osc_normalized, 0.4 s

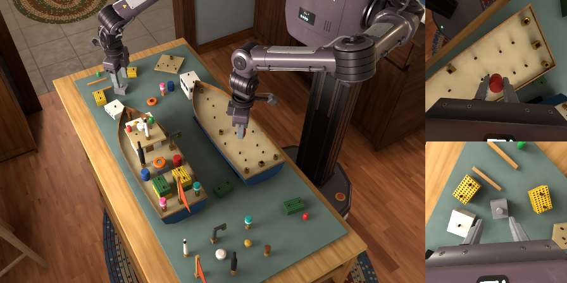R 552 -540 80, 0 0 -100, -89 -45 0, 54. L 462 -1 135, 1 0 -100, 82 58 1, 27. Base. Camera 1167 612 1135, -46 -48 -75, -72 70 -1

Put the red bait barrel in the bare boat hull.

[-0.018, -0.092, -0.001, -0.002, 0.005, 0.117, 0.02, -0.329, -0.005, -0.034, 0.000, 0.006, -0.116, 0.65, 0.000, 0.000, 0.000]
